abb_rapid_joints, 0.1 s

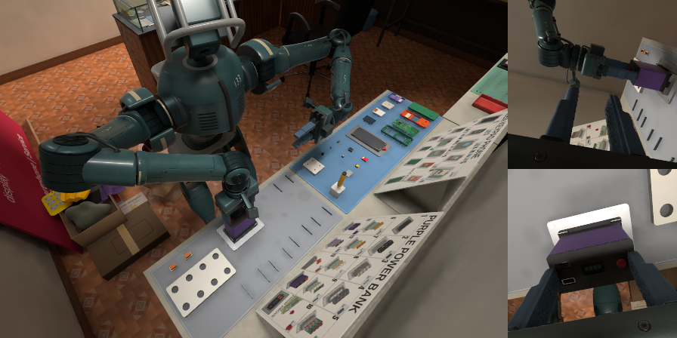R joints 130 37 -127 121 -67 66 68, 374 -150 110, 1 0 -100, 0 -100 0, 74. L joints 103 75 -116 126 10 41 -20, 348 104 215, 1 -100 0, 0 0 -100, 30. Torso joints 399. Base. Camera 669 -351 778, -46 40 -79, 66 75 0
T_ROB_R: MoveAbsJ [130.3,37.0,-127.2,121.0,-67.0,66.4,68.5], vmax, fine, tool0;
T_ROB_R: g_MoveTo 74.0;
T_ROB_L: MoveAbsJ [103.0,75.3,-116.3,126.0,9.7,40.6,-19.8], vmax, fine, tool0;
T_ROB_L: g_MoveTo 29.8;
Set_torso [398.8];
Set_base [0.0,0.0,0.0];

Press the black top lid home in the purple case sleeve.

T_ROB_R: MoveAbsJ [128.6,37.1,-127.1,121.0,-68.5,66.2,69.0], vmax, fine, tool0;
T_ROB_L: MoveAbsJ [103.1,75.1,-116.2,125.8,9.8,40.6,-19.5], vmax, fine, tool0;
Set_torso [397.4];
Set_base [-0.1,0.1,0.0];
